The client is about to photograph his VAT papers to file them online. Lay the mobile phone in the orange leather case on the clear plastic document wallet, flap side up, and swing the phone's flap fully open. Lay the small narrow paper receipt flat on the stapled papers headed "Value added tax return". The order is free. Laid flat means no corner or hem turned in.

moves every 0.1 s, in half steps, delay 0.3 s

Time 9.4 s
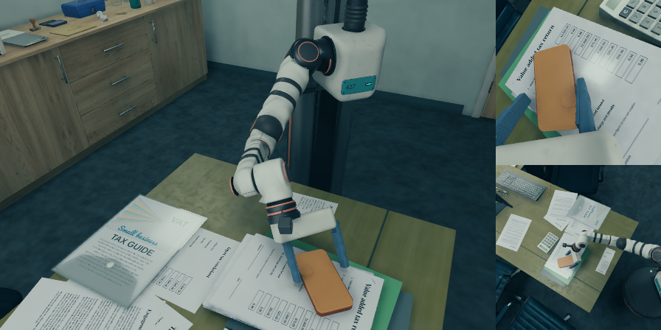C535 R522659378523574437405501468096e509629478

R504500505500504500500
hold
hold
hold
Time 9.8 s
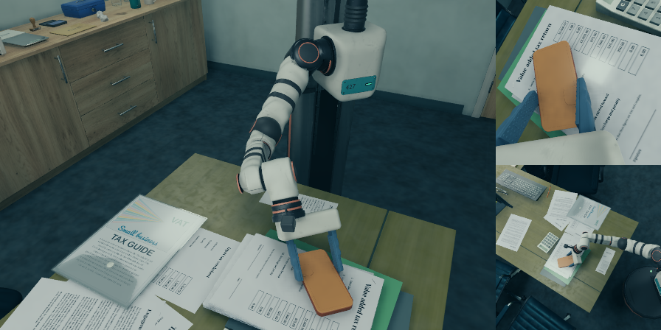C535 R523660380517574436403501475074e509631480

R501494502
R501484502e498486501
R501468502e498470501
R503454503e498460501
R501444504e497456500
R501446504e497456500
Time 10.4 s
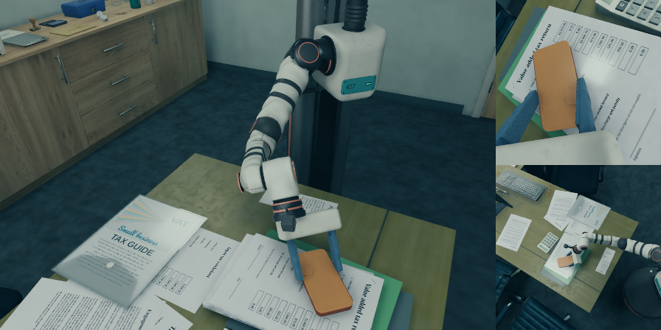C535 R523658380517575436403501475074e509628480

R501454502499500498500e498458501
R501456502e498460501
R503460503e498462501
R501460504e498462501
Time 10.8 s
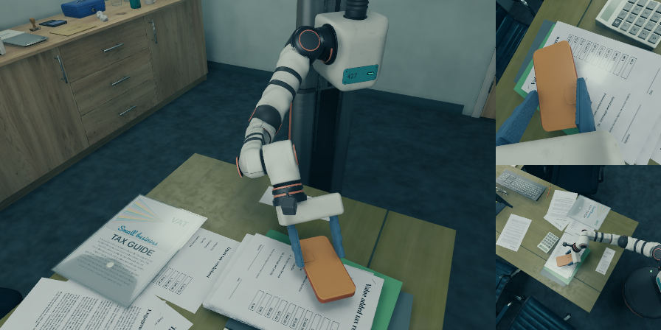C535 R523647380518575436403501475074e509619480

R500458503e500460500
R501458502e500460500
R503460503e500460500
R503464503e500460503
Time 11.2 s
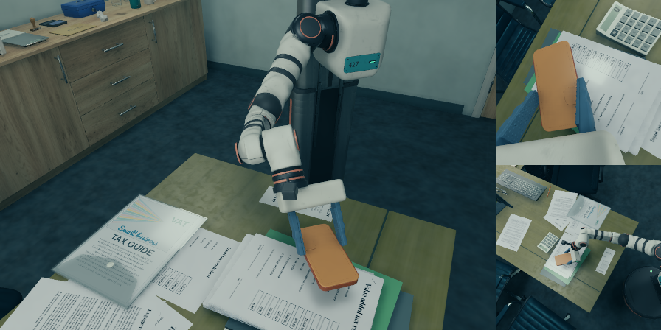C535 R523639380518574436403501475074e508610480

R503472503e500468503
hold
hold
hold
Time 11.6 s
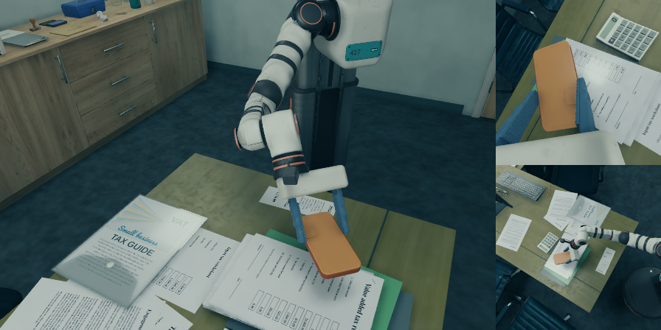C535 R523631380518574436403501475074e509602480

hold
hold
R480506514499496498500
R457520529499494498500
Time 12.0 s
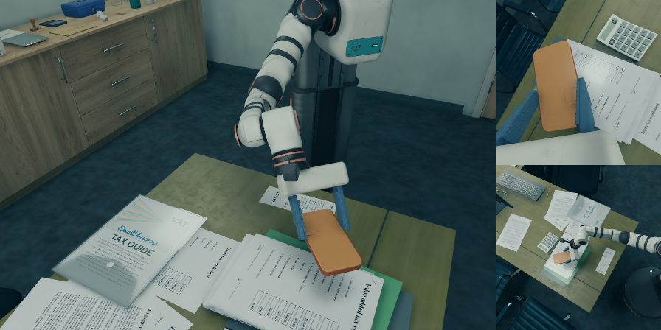C535 R523631380518574436403502475074e509602480

R436532542499494498500
R425536548496494498500
R422538551496494498500
R422538553497496500500
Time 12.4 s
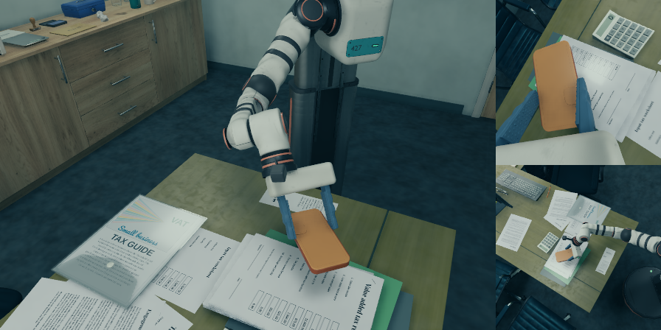C535 R515635385521574436404502471074e502602486

R420536555497498500500
R419532553496500498500
R416528553493504498500
R414526550492510499500
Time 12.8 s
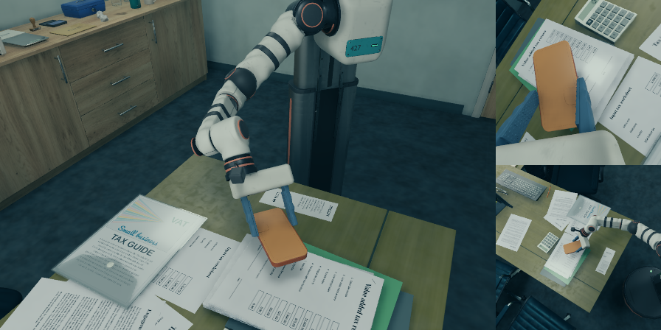C535 R497644396524572435405503467074e490601498

R411518544489516499500
R411512537483522499500
R414504526480528498500
R421498515483532499500
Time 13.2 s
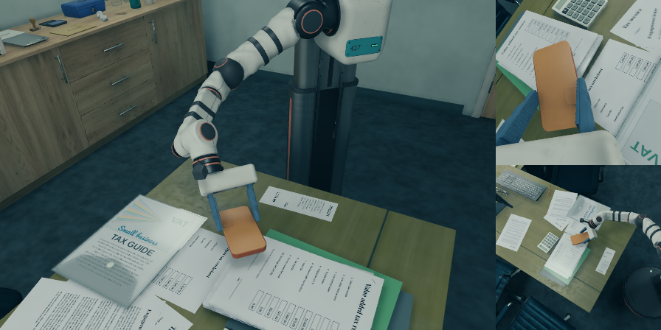C535 R477649407521567429404502473074e483597508

R433494507486534499500
R443494504487534500500
R452494502490536501500
R457494502492536499500
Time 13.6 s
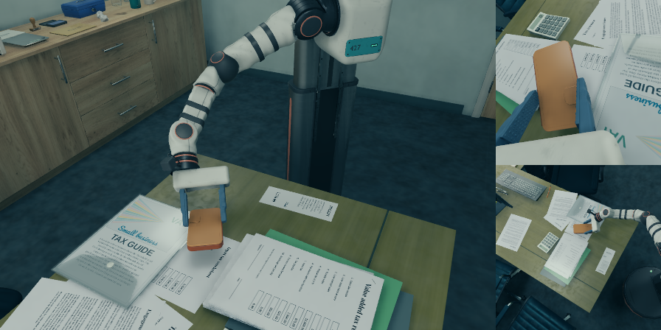C535 R459650410504557418400501495074e480596514

R463492506493536498500
R467494507494536500500
R469494513494536500500
R467494517494534500500
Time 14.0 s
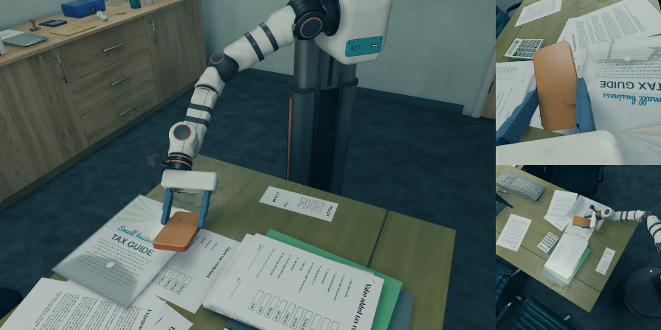C535 R447649411481552417403501523074e480597516

R464496523496534498500
R462504527502534496500
R458516534511530491500
R454528539518522487500
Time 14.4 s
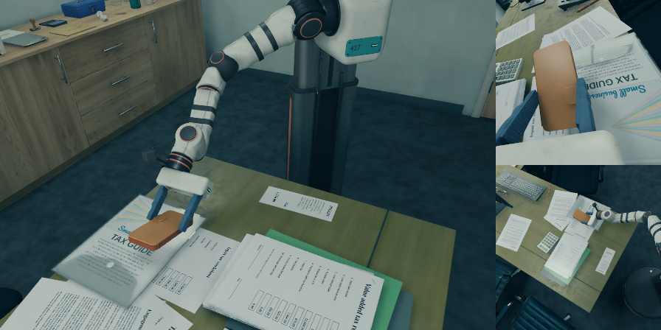C535 R439649415459550424413502549074e480597517

R451538547525512484500
R450544553526504481500
R459538551517498483500
R470528542511496488500
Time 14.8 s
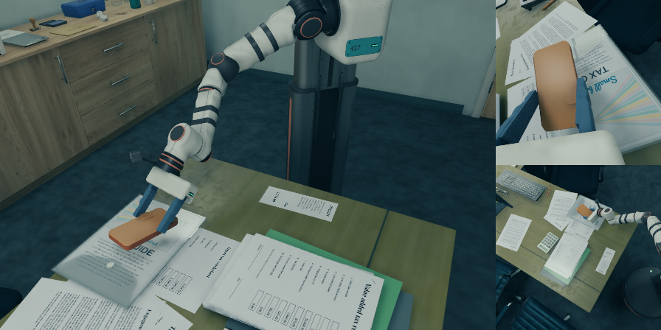C535 R427655423452564440422500563074e481597515

R482522526
R499518508502500499500
R506514500
R506510500
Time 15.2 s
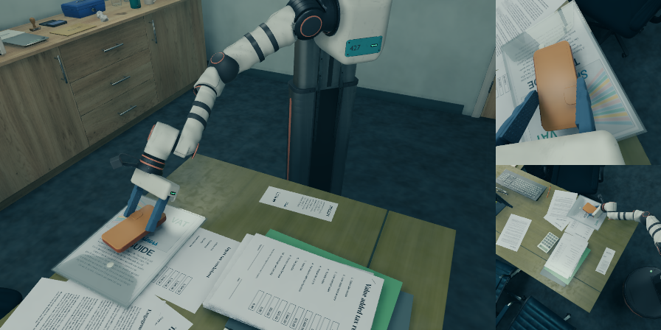C535 R420663432460574446421501561074e482598512

hold
R505504503502500499514
R504504502502500499511
hold
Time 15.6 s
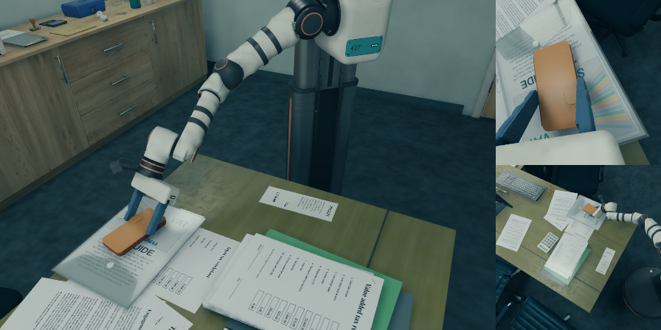C535 R420666432459574446421501561074e484600510

hold
hold
R500490506
R497482508
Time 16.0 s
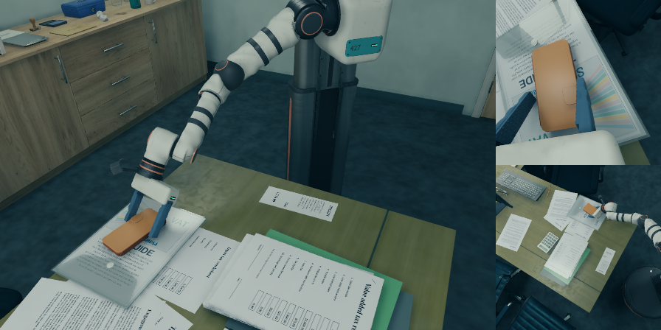C535 R420666432460574447421501561085e484601510

R498472507
R504468505499500498475
R509478508503502495500
R513490512509502489500
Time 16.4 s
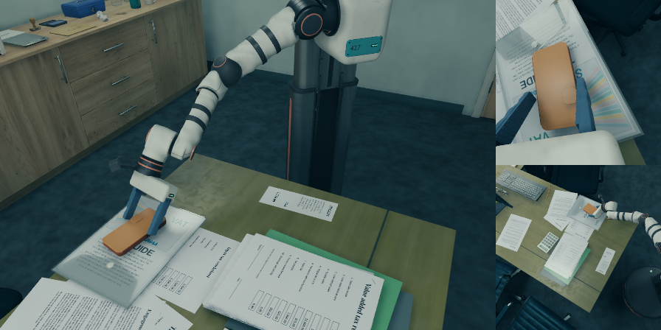C535 R419663433460574447421501561085e481597512

R512496508
R508498503503500497500
hold
hold
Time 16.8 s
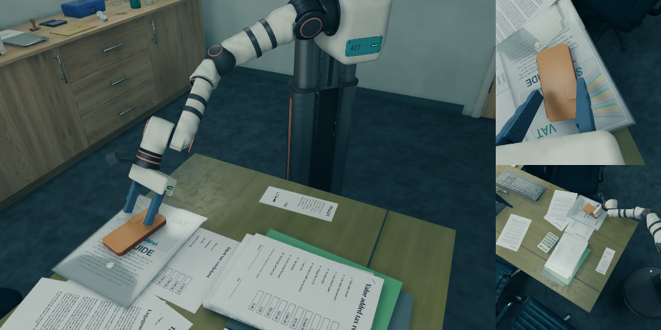C535 R420661434463578450422503562060e478591513

hold
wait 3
R505496503
hold
hold
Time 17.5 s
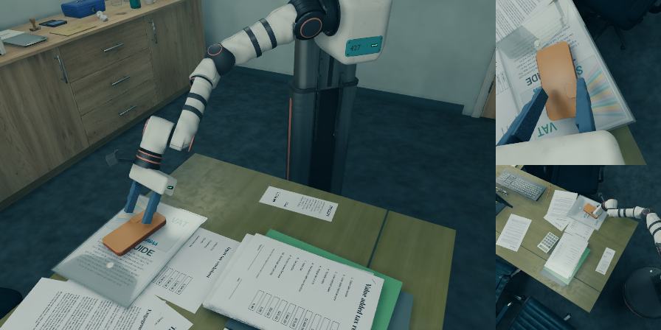C535 R420661434463579450422503562060e478591513

R504498502
hold
R504498502500500500476
R501500502500498500500
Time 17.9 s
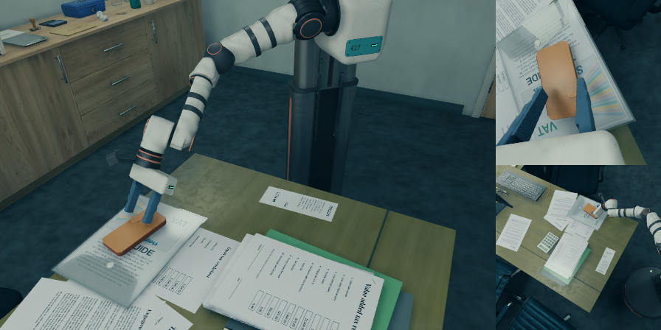C535 R421660434463579450422503562060e478590513

R500502500
R504506499
R506510500
R506508500
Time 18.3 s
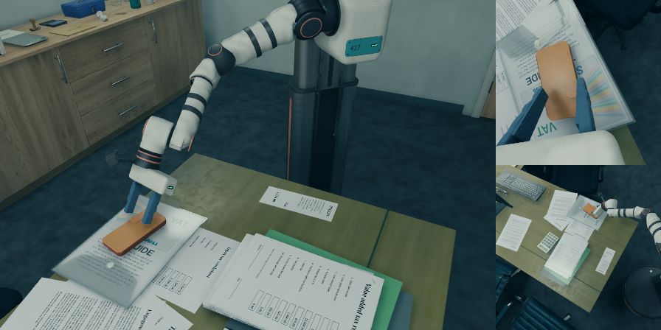C535 R420661434464579450421503561036e479592512

R507504499
R506500500
hold
hold
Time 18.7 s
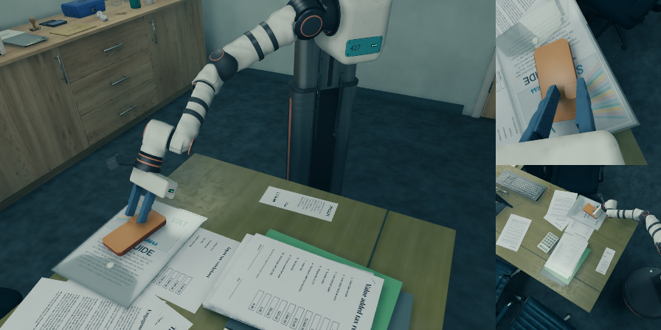C535 R421663433464579450421503561035e480595512

R504500502500498500486
hold
hold
hold
hold
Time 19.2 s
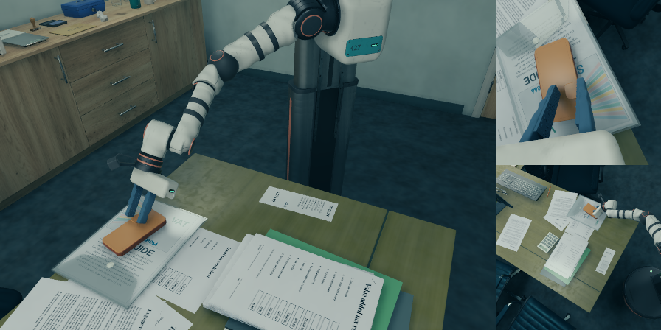C535 R421663433464579449421503561029e480595511

hold
R504496502505500506500
R506488500510500512500
R507482499515500521500
R509476498516500528500
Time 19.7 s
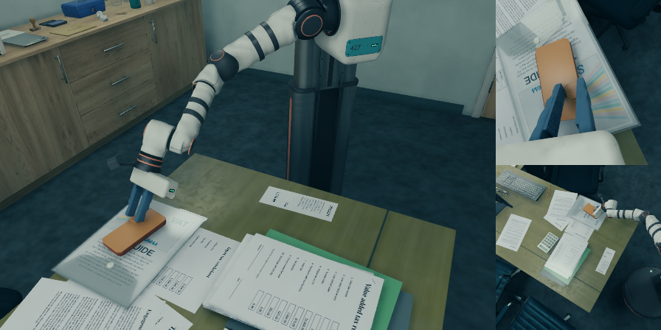C535 R421663433463579450421501561026e480595512

R510476497516498531500
R512476495517498533500
R513476494517498533500
R513476491518498530500
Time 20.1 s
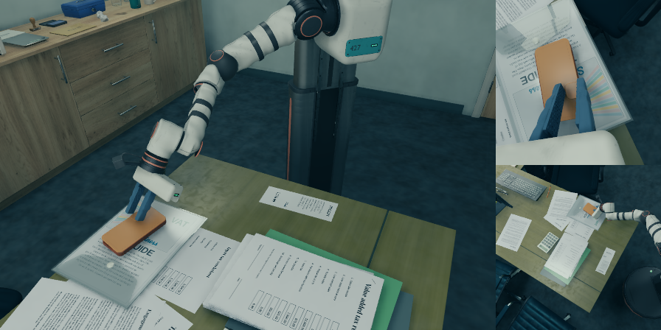C535 R422659433450576459422481560026e481596512

R515478490518496530500
R516480491518496530500
R516482491516498531500
R517482489517496533500
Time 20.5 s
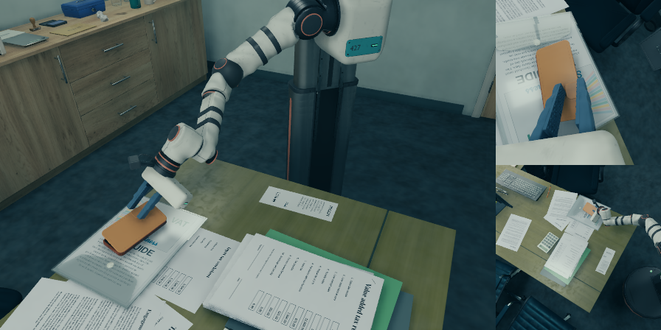C535 R424654431433567469429455555026e486603510

R518484487519496531500
R519484489518496530500
R519486489518496530500
R519488489520496530500
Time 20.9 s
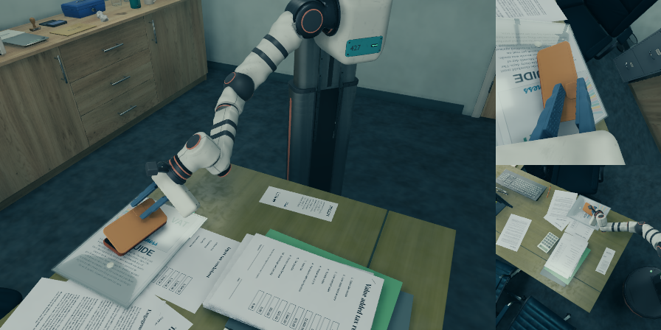C535 R427651429419553476442432545026e495611504

R521492487520494530500
R519496489518494527514
R512498492510496515505
hold
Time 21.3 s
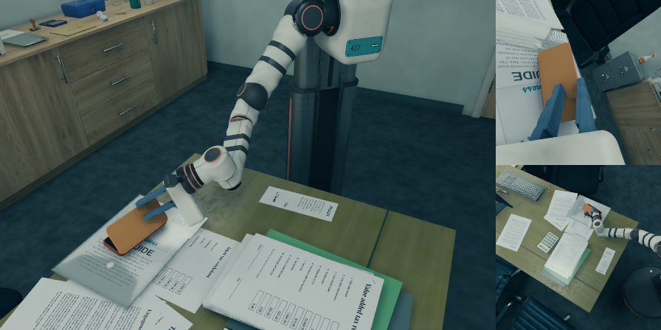C535 R431648426409536480460414531026e504615498

hold
R503502500499500498510
R509500495497500497500
R515498490494500492500
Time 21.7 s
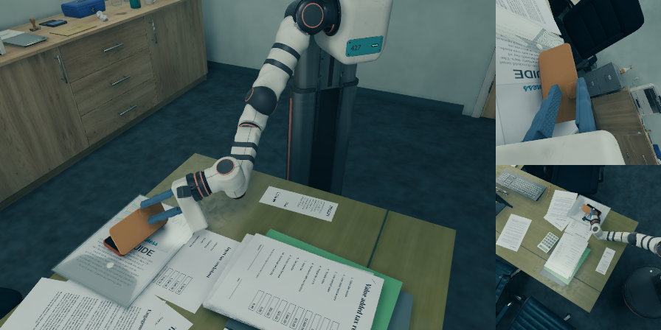C535 R433648425406527480468408525031e506615496

R520498486491500487500
R520496486487500482500
R510492494482500476500
R498486501477500470500
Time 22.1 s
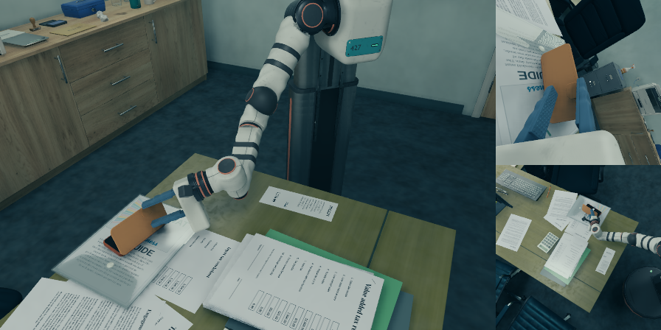C535 R435647423407530479465410527041e507615496

R489490512476500468500
R483502517477500470500
R489514512475500471500
R498522504477500470500
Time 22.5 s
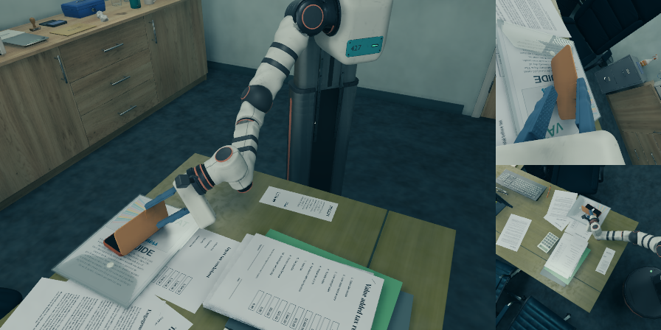C535 R437645422414544474449424539041e499613502

R513518491477500470500
R527512482478500471500
R531518478483500477500
R533526477487500485500
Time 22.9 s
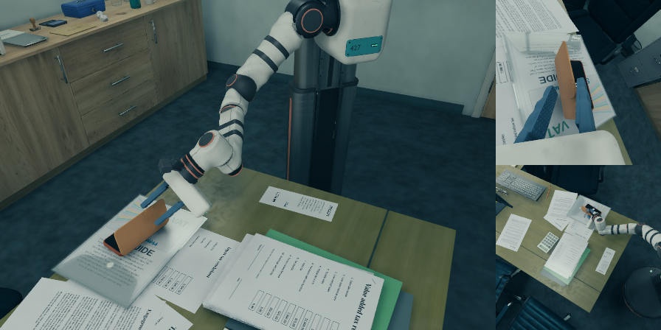C535 R435649423426557465434446551041e491609508

R527532479492500491500
R521534485495498494500
R522526486496498495500
R521512487495500494500
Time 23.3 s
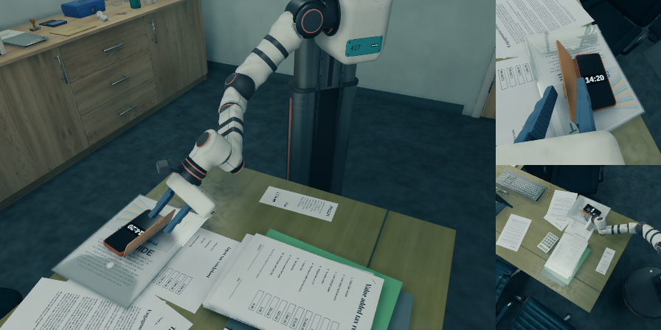C535 R442655418435564458427464557041e494611506

R515482493488500486500
R509458498486500483500
R504468502492500488500
R503488500
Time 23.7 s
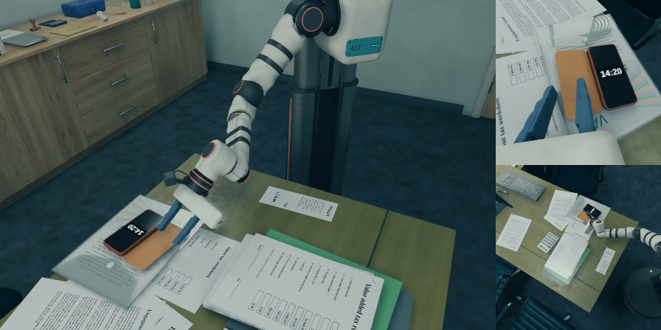C535 R445659415439565455425470559041e496612505

hold
hold
hold
hold
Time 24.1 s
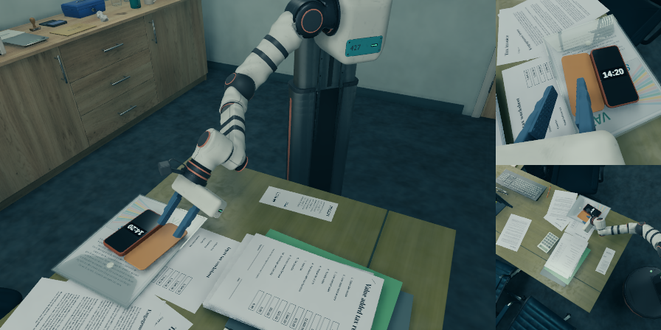C535 R446653415444567451423478560041e492609507

R500498503
hold
hold
hold
R501494502
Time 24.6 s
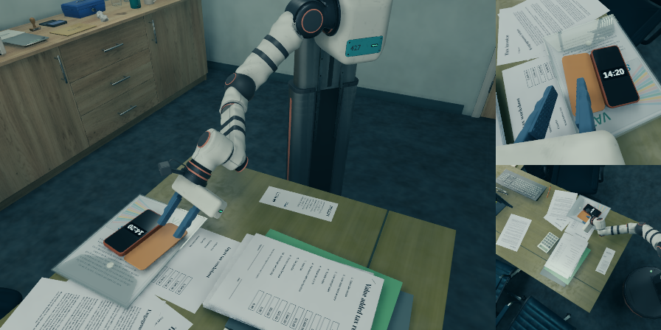C535 R446653415443567452423478560041e492609507

R501484502e500484500
R501470502e502470499
R501458502e498460501
R501452502e494456502
R501454502e496458501
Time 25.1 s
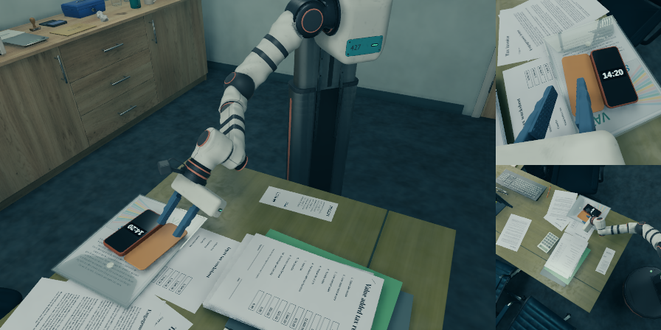C535 R446650415443567452423478560041e491606507

R501460502e498462501
R501466502e500464500
R503464500e500464500
R503464500e502466499
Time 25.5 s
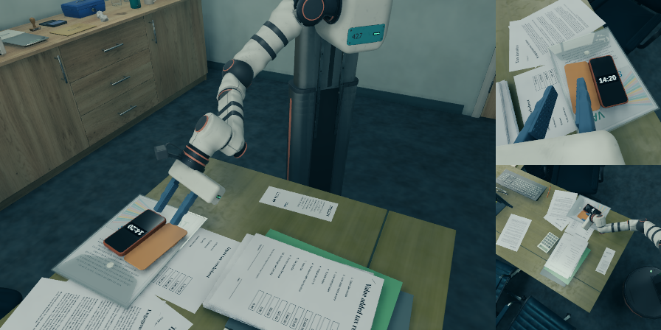C535 R446641415443567452423478560041e490597507

R501466502e503466500
R501466502e503464500
R501464502e501464502
R503464503e500464500
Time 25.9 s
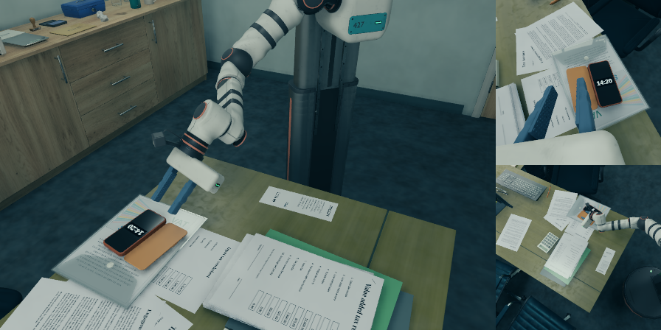C535 R446633415443567452423478560041e490589507

R504466502e503464500
R503472500e509470498
Re509484495
hold
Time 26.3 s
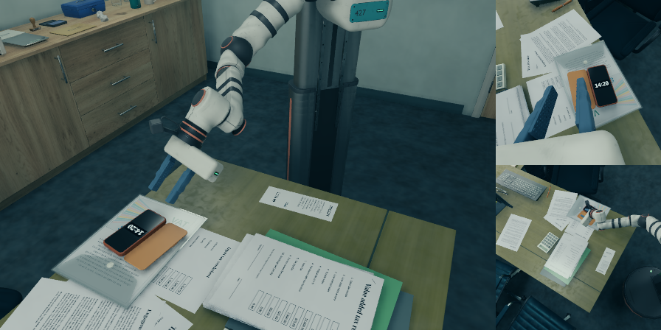C535 R446626415443567452423478560041e491581507

hold
hold
hold
R519508507495504494511
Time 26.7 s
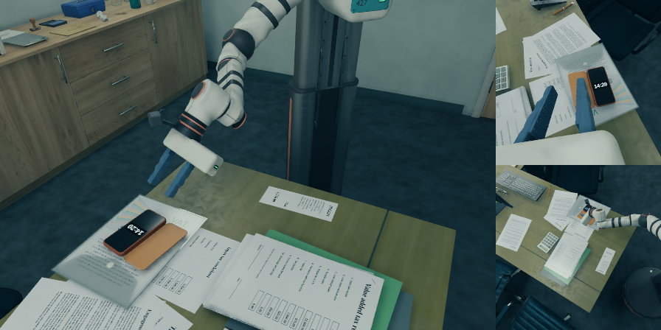C535 R446624415443567452423478560041e492579507

R540520513491510487500
R557528517487514482500
R567534519485518479500
R571536521485518476500
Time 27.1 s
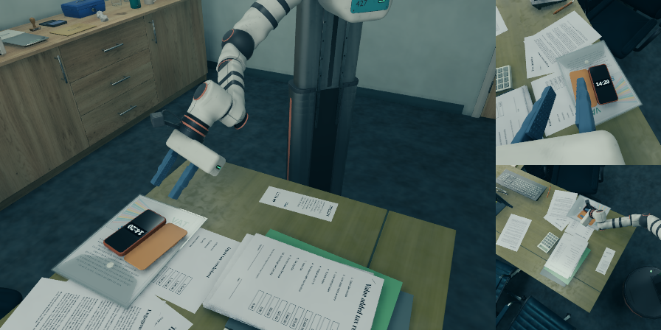C535 R450626416445568451424484563052e492580509

R572534523484518475500
R570532527484518475500
R570532527484518475500
R570530527484518475500
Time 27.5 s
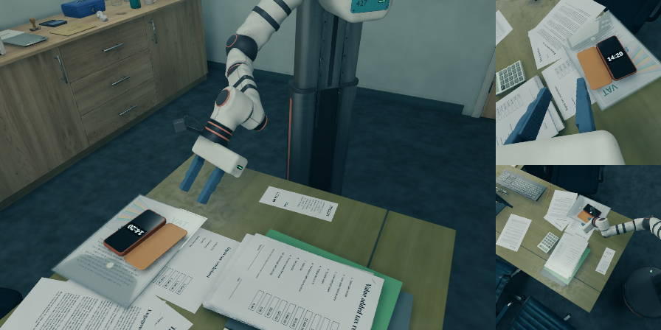C535 R465634420451571450433505574052e495585515

R570528527486518475500
R569528528486518475500
R569528528484518475500
R567524529484516475500
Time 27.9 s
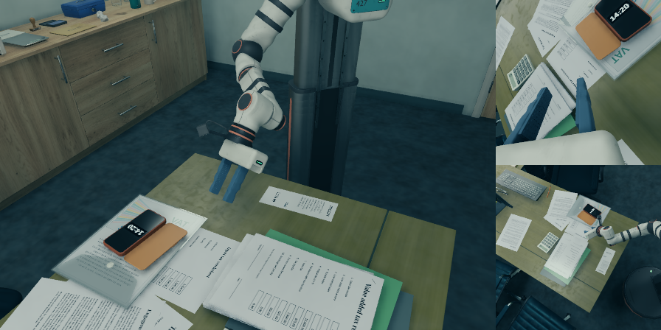C535 R480640427458574448447527581052e499590522

R567522529485516476500
R567522529485518476500
R566520531486518475500
R566518531485516473500
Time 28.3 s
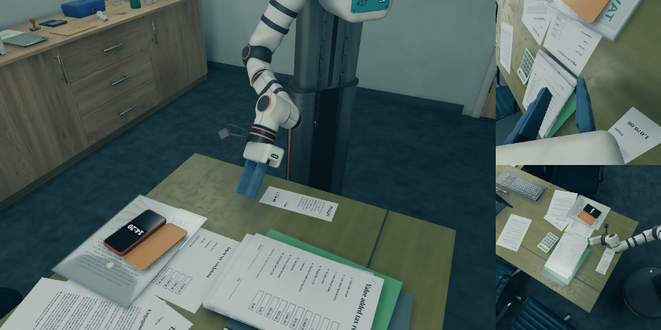C535 R495646433465575443466546582052e507596530

R566518531485516473500
R564518532486518475500
R566516531486518475500
R564514532487516472500
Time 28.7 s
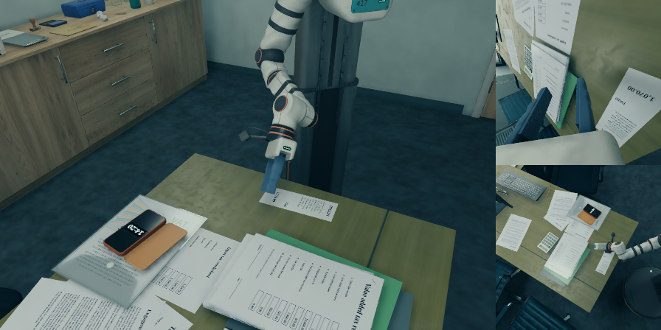C535 R510650441472574439487560579052e517599539

R564512532488516474500
R553512528489514478500
R538508517491510484500
R519504507498504491500
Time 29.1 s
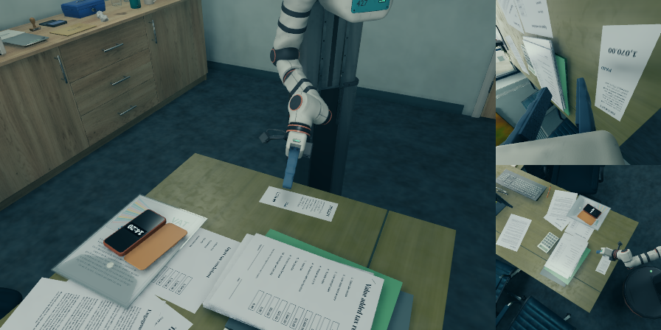C535 R524653448478573435511568572052e529600548

hold
hold
hold
R501500502
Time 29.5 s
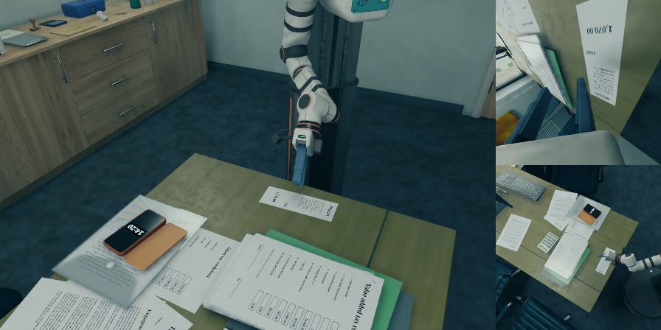C535 R529654450480572434520569569052e533600551

R498520501500494500500
R494556500500486500500
R493566498500486500500
R497548500
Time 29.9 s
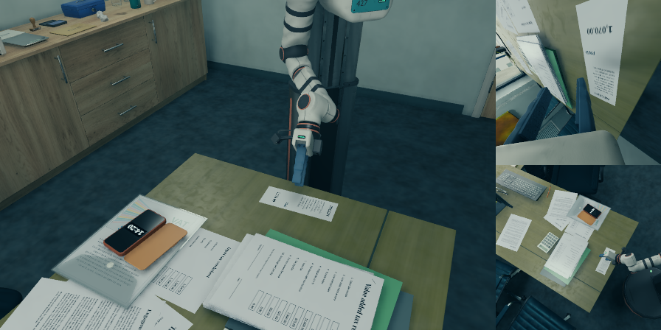C535 R528658450482572433517569570052e532600551

R501530502500498500500
R504516502
R498506513
R486506530500502500500
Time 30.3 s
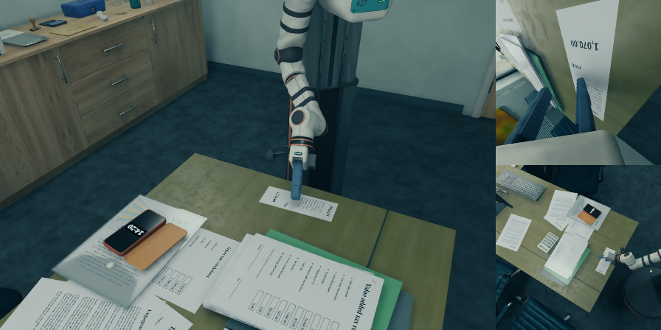C535 R527668450486572432514569571052e529600547

R480506544502504499500
R479506549503504500500
R479506549503506500500
R478506548503506500500
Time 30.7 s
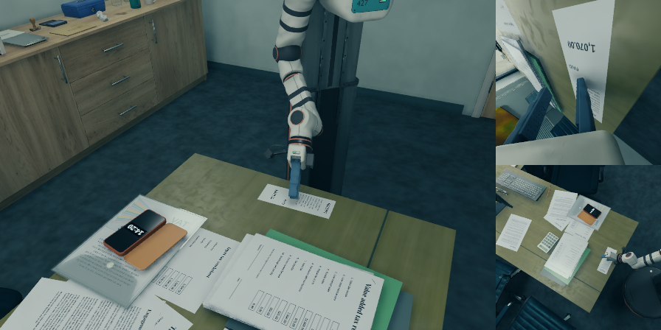C535 R525668456485571432515570570052e526599552

R478508548503504500500
R479508549503504500500
R478508551503506500500
R476508549503506500500
